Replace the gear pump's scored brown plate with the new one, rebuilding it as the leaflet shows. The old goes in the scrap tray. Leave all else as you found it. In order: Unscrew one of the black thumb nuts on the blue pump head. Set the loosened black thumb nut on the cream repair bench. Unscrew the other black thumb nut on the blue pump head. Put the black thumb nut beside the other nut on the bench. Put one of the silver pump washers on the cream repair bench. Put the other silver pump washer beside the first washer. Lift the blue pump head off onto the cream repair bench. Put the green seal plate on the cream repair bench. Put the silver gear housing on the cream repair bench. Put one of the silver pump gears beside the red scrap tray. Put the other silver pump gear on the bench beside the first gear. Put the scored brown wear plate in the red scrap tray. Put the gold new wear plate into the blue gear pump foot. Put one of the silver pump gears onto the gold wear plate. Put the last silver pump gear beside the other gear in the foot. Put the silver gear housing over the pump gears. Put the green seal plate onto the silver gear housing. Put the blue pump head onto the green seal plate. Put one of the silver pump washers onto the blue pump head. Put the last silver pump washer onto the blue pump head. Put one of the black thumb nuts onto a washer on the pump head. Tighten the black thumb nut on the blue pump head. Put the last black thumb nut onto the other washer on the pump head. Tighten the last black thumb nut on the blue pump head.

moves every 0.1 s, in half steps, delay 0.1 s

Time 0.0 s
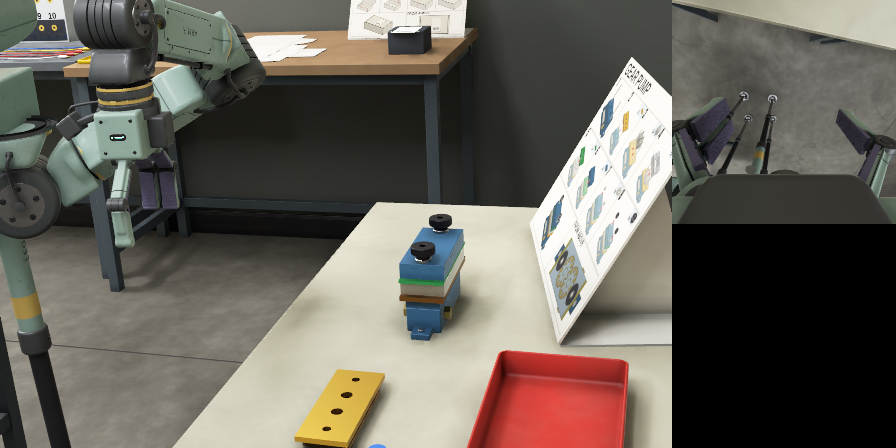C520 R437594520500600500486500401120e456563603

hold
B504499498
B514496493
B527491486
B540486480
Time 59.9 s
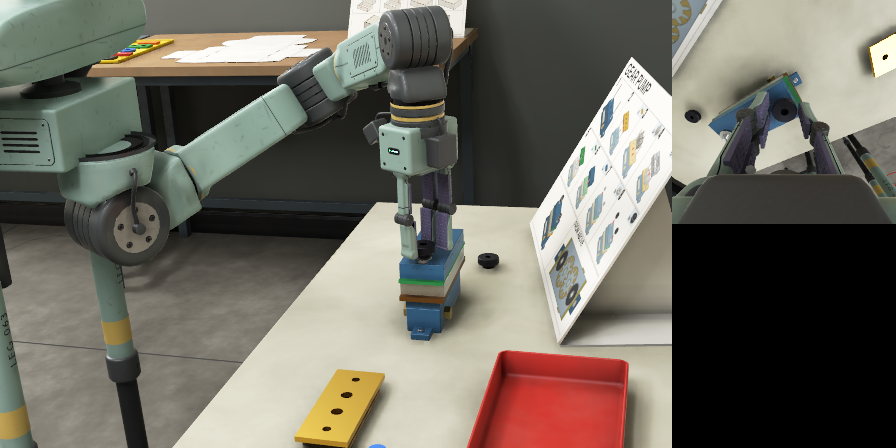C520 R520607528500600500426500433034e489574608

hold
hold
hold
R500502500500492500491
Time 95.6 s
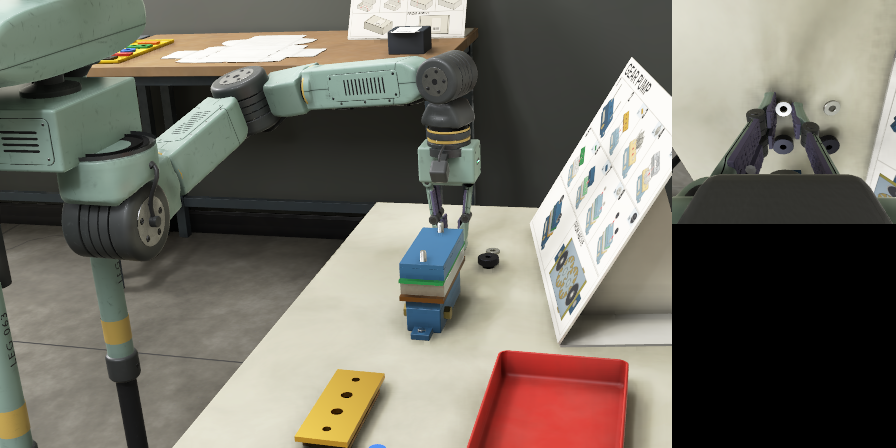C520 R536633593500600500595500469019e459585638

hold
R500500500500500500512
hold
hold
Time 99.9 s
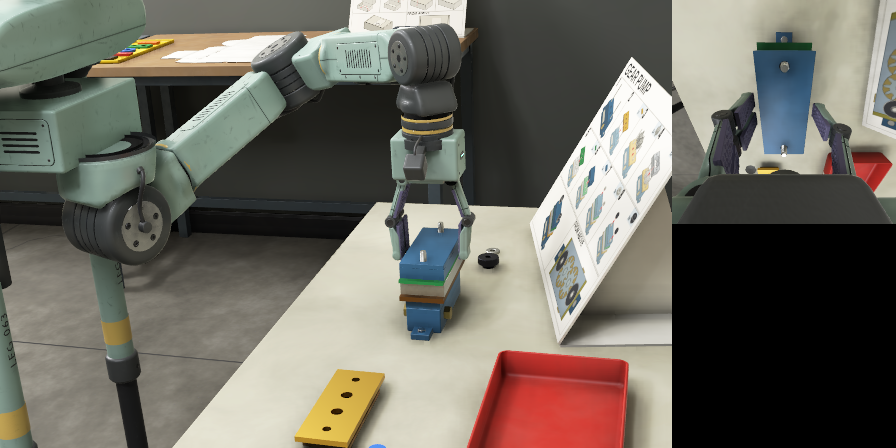C520 R524614540500600500595500469070e479569617

hold
hold
hold
hold
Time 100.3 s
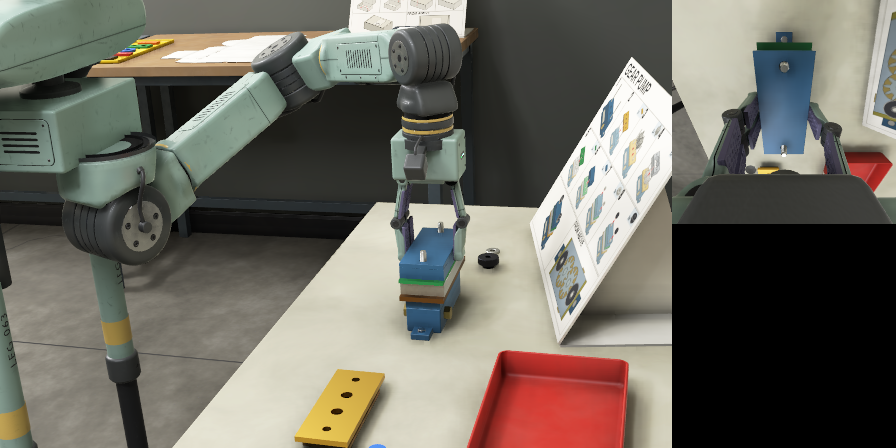C520 R524614540500600500595500469056e479569617

hold
hold
hold
R500482500
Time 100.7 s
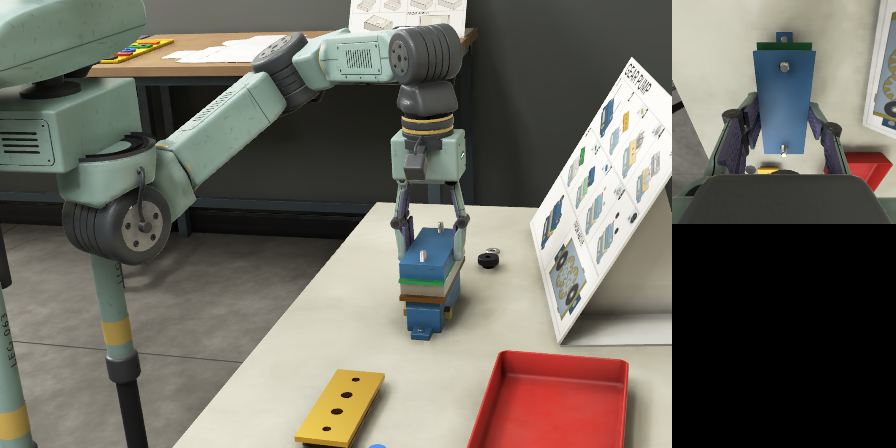C520 R524614540500600500595500469055e479569617

R500464500
R500448500
R498444506
R493446530
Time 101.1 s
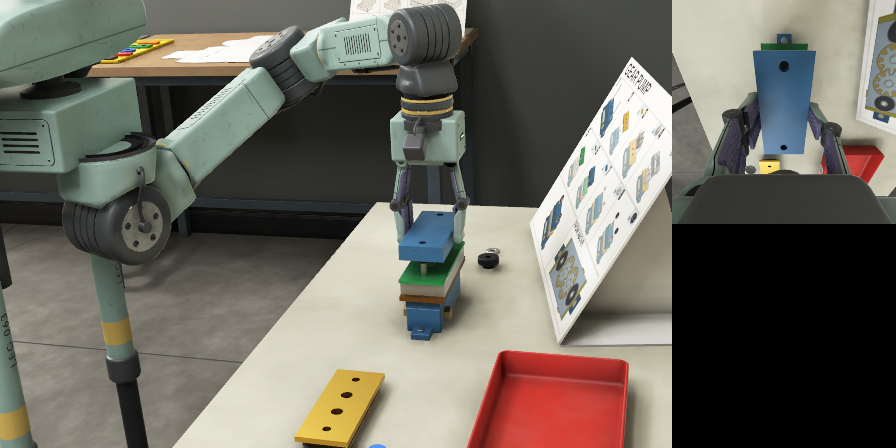C520 R524607540500600500595500469055e479567616

R486454559
R477472588
R474490603
R473498610
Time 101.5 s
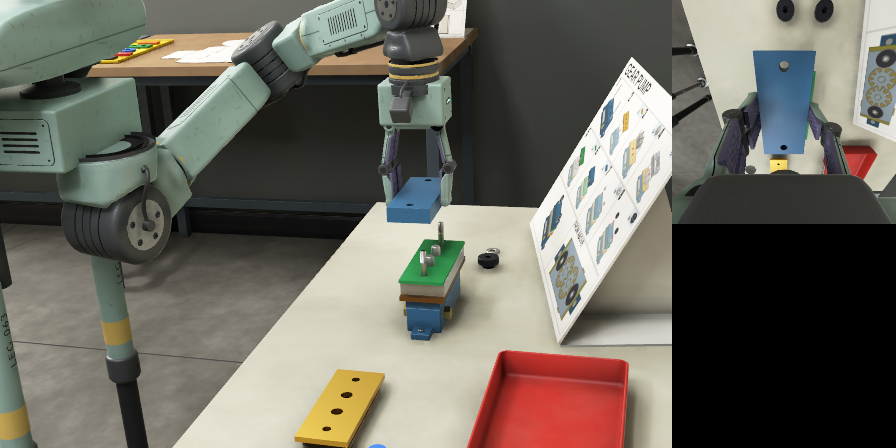C520 R521599554500600500595500469055e471565621

R474500608
R473502607e426518549
R473506607e411500543
R476522592e419504535
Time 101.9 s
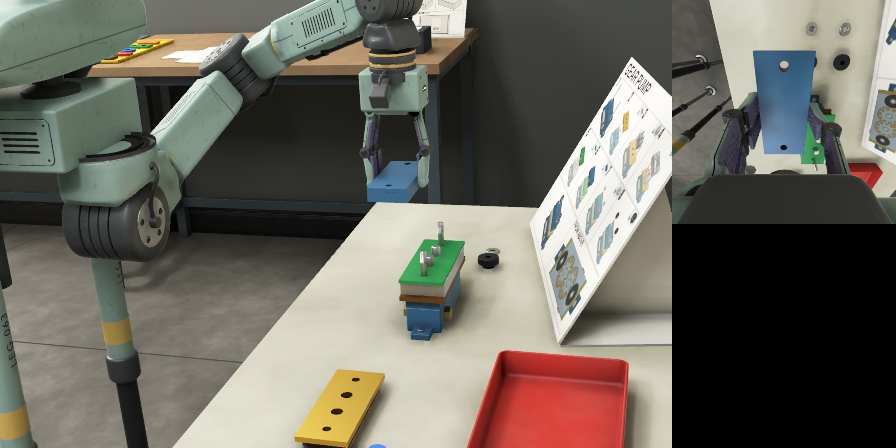C520 R515600579500600499595500469055e452571636

R480544577e435520531
R487568550e446514522
R494580528e461512516
R497584510e482524514
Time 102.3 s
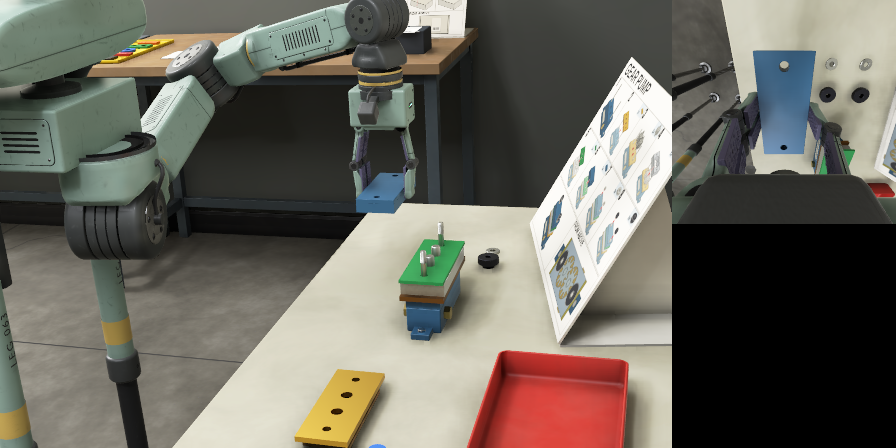C520 R512611591500600500595500469055e442574641

R500582503e494538515
R500572500e499536512
R498558499e496526509
R498538499
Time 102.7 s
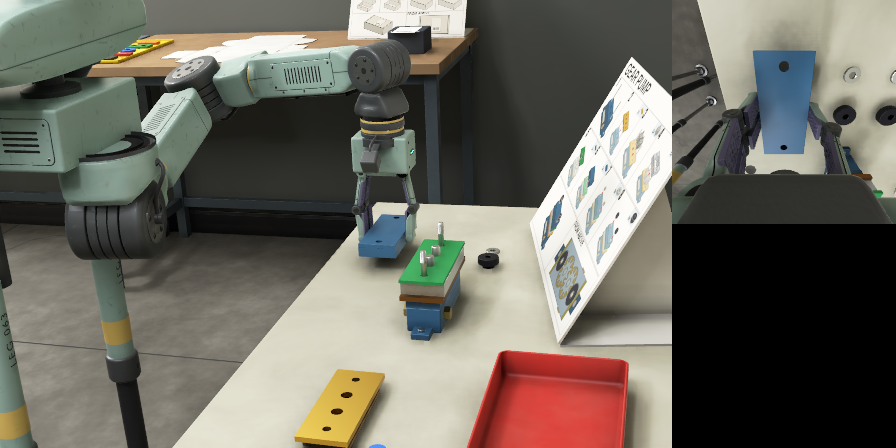C520 R512629591500600500595500469055e440581644

R500522500
R500510500
hold
hold
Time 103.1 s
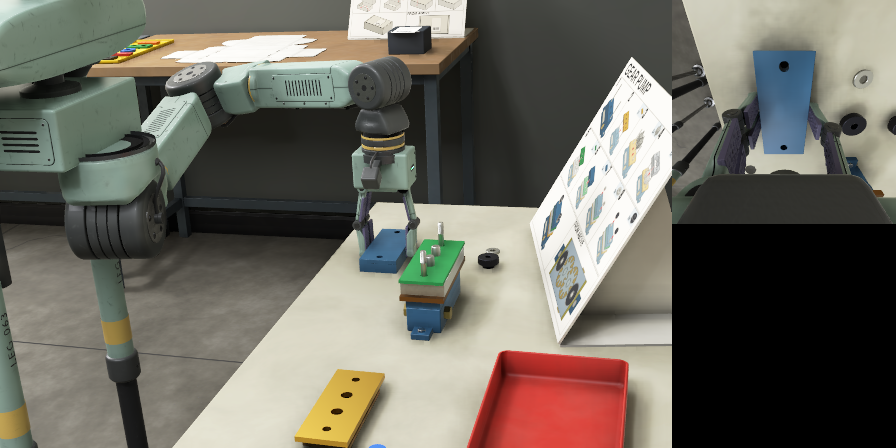C520 R512632591500600500595500469055e439582644

R500498500
hold
hold
hold
R500500500500500500510
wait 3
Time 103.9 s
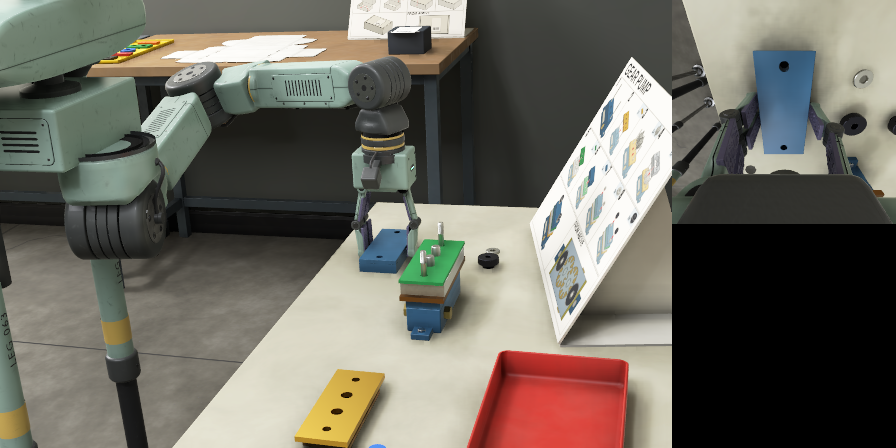C520 R512632591500600500595500469063e439582644

hold
hold
R500492500
R500474500
R500450500
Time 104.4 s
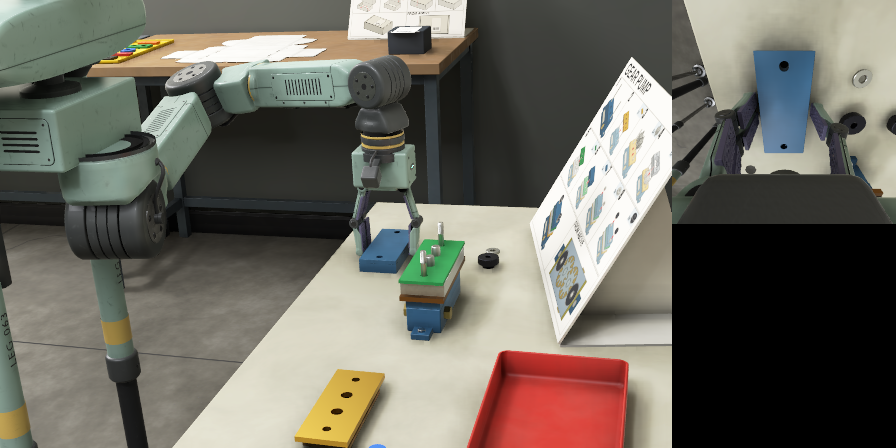C520 R512630591500600500595500469066e439581644

R500424500
R501404498
R503398490
R507404470
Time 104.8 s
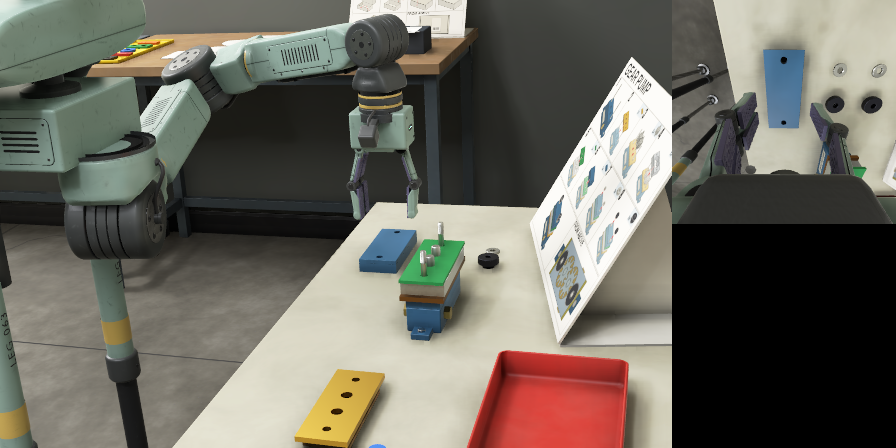C520 R512614591500600500595500470066e440576642

R514424441
R520450416e571476465
R525474399e586490462
R528494396e588498458
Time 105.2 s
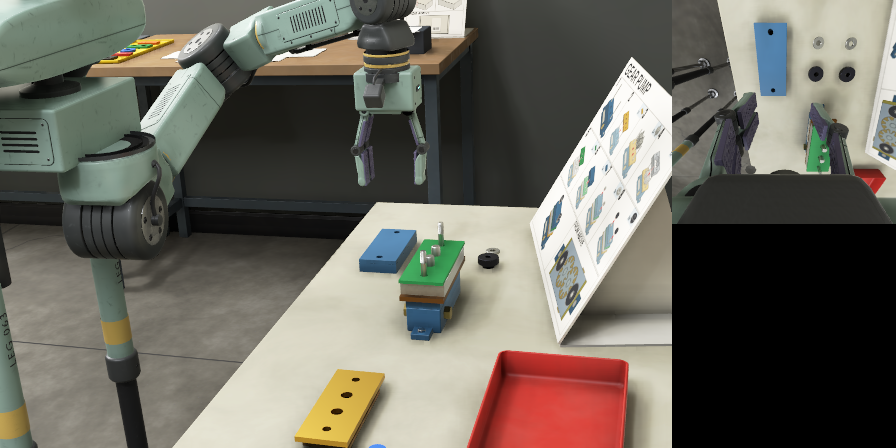C520 R515600578500600500595500469066e449567636

R528500396e582494454
R526502395e581498448
R526502395e576492442
R524508404
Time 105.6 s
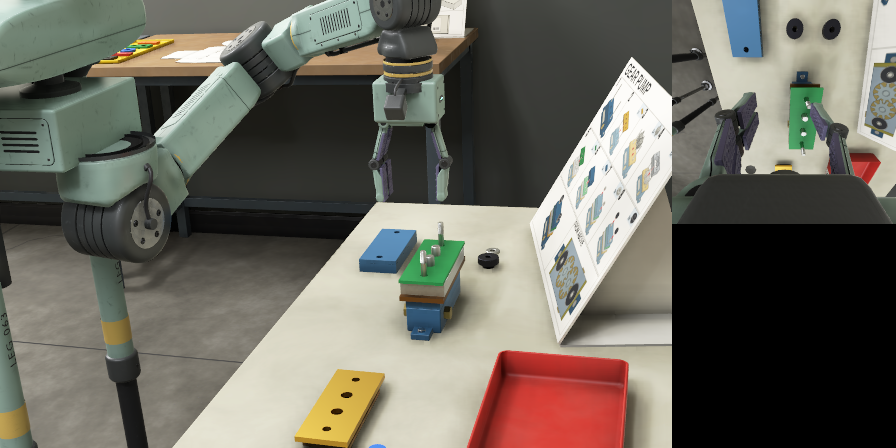C520 R520600556499600501595501469066e467566625

R520524416
R514540441
R509548472
R502540494
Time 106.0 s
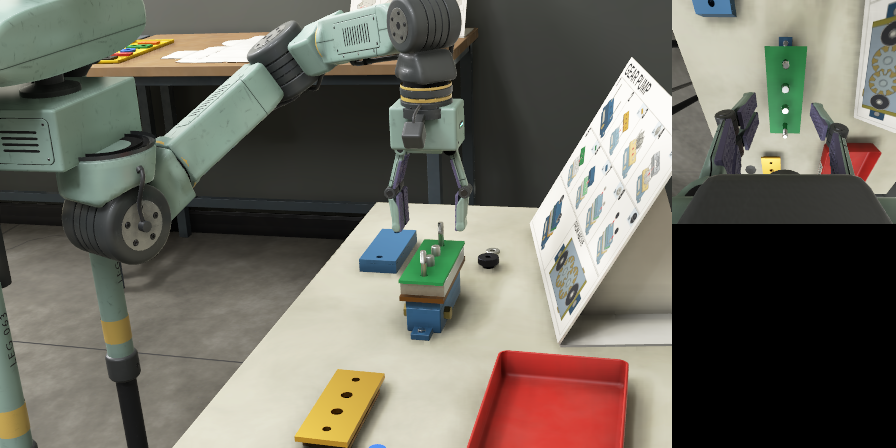C520 R524606540499600501595501470066e478565615

R499522502
R499506502
hold
hold
R500514500
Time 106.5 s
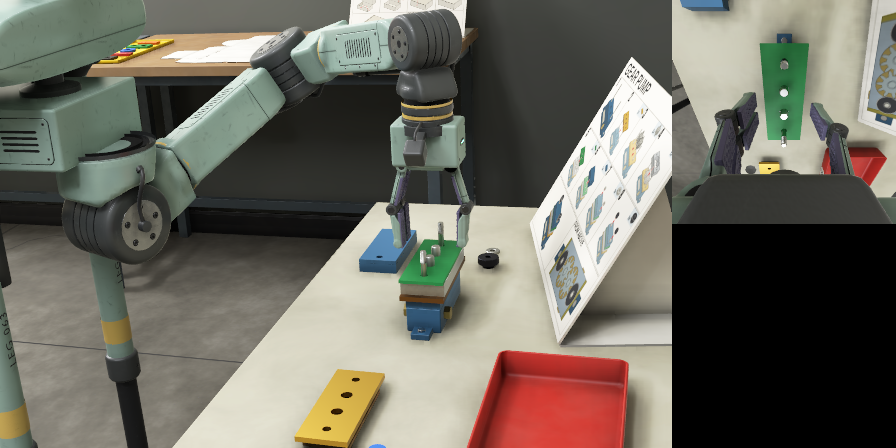C520 R524610540500600500595500469066e479567616

R500526500
R500532500
R500528500
R500516500
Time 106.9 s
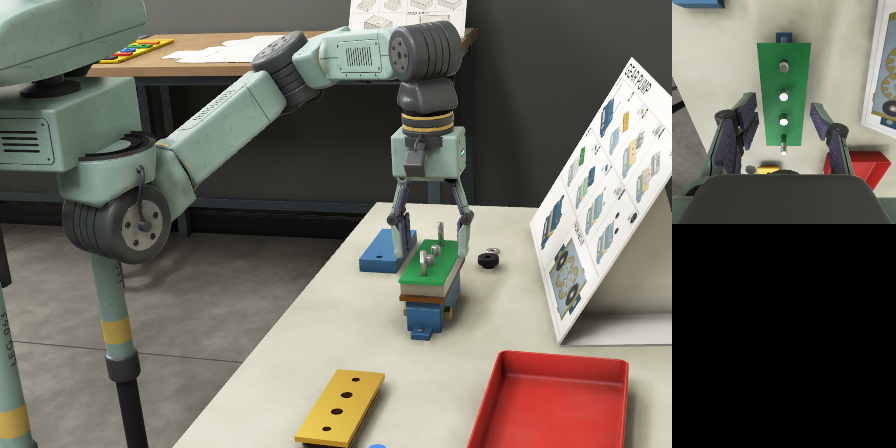C520 R524614540500600500595500469066e479569617

hold
hold
R500500500500500500480
hold
hold
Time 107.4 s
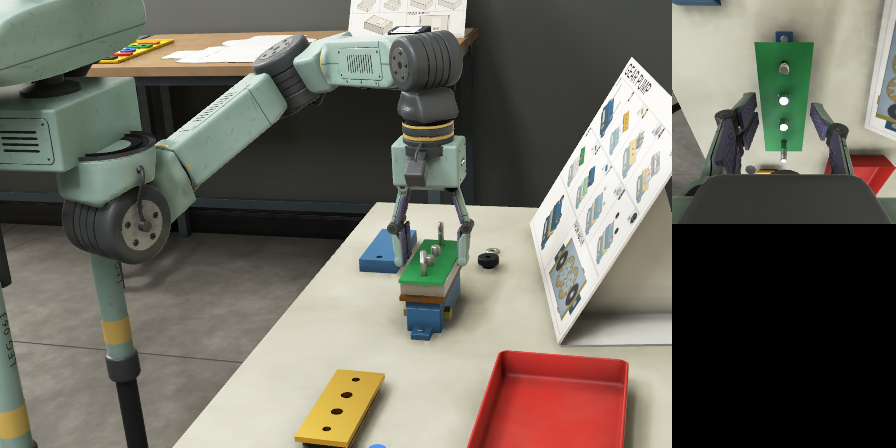C520 R524616540500600500595500469065e479570617

hold
hold
hold
hold
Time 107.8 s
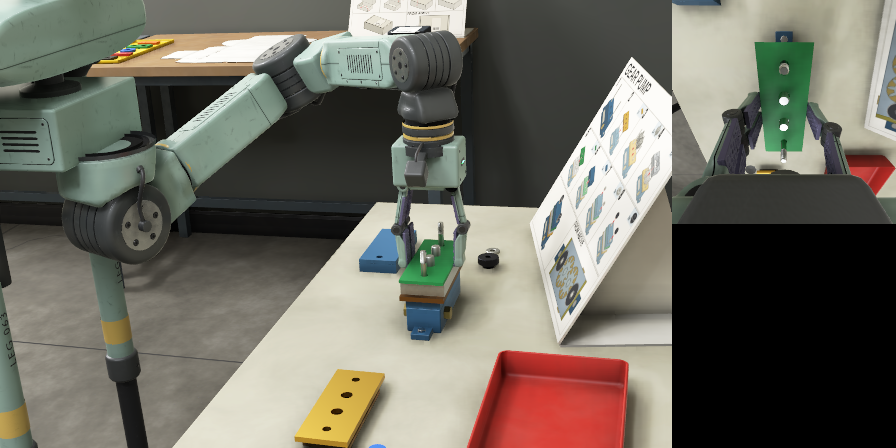C520 R524616540500600500595500469055e479570617

hold
hold
hold
R500490500
R500480500
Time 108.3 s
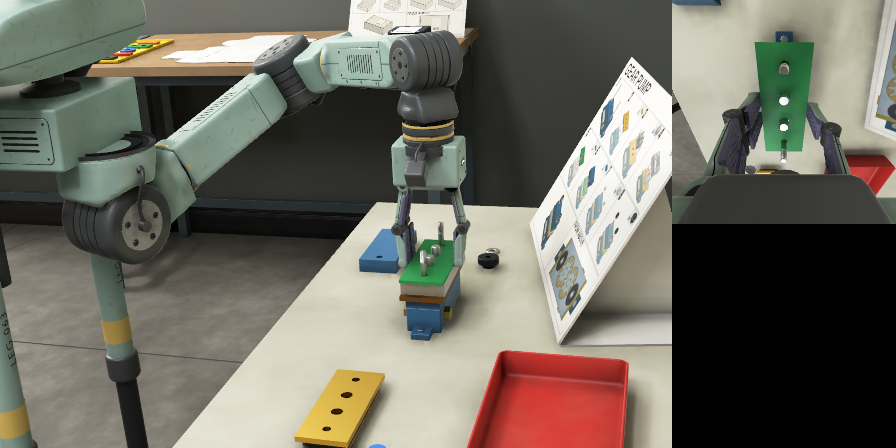C520 R524616540500600500595500469055e479570617

R500476500
R500478500
R500486500
hold
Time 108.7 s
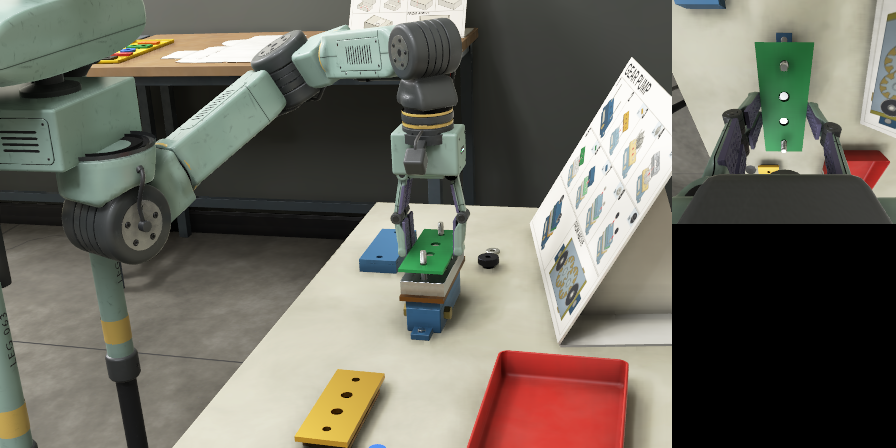C520 R524612540500600500595500469055e479568616

hold
R500482500
R496462502
R484446508
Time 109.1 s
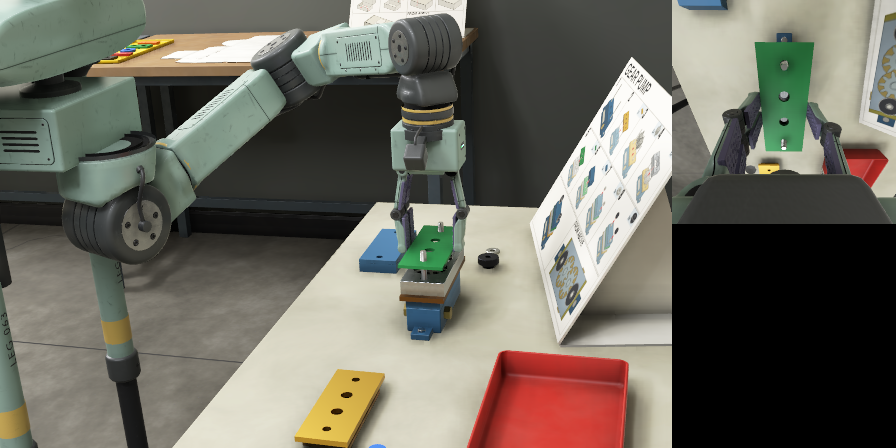C520 R524609540500600500595500469055e479567616

R464446518
R435464531
R412492542
R408522544
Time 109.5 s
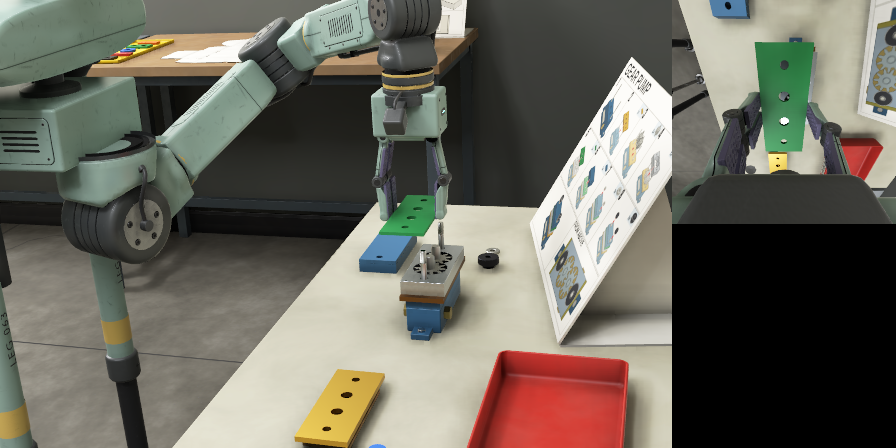C520 R517600544501600500595499469055e473564619

R420546538
R447570525e462534541
R470584513e480536530
R488590506e496538519
